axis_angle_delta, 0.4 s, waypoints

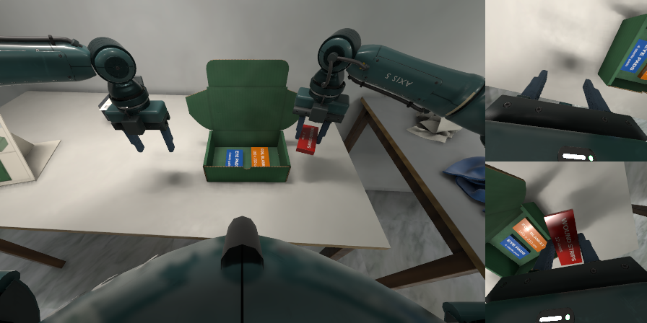R 487 -180 140, 0 0 -100, -35 -94 0, 44. L 452 226 136, 1 0 -100, 0 -100 0, 70. Base. Head 0 49. Camera 107 0 469, 66 0 -75, 0 -100 0

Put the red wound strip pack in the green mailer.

right position: 2.3 10.9 -3.3; rotation: 0.01 -0.02 1.00 17.9; gripper: 3.8
left position: 0.0 0.0 0.0
base: 0.0 0.0 0.0
